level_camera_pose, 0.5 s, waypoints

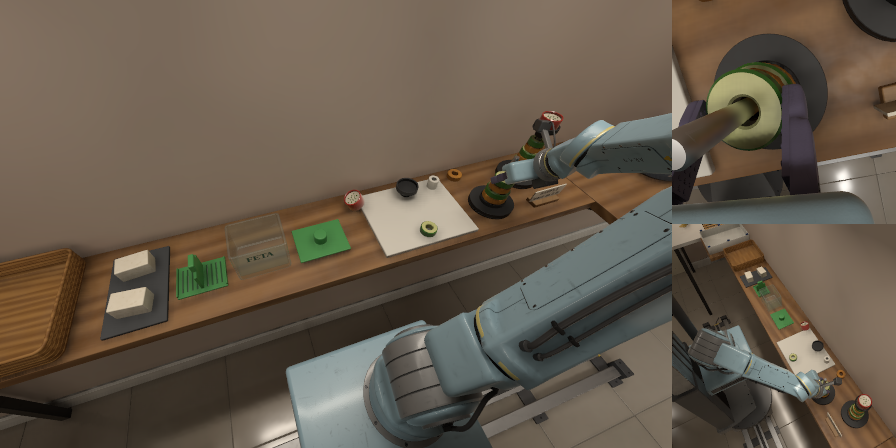R 439 477 538, -13 82 56, 97 0 24, 47. Base. Camera 573, 0 78 63, 100 0 0
R610619384487582556597500524047 B500500500

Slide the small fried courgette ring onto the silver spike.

R610619385487581556597499524060
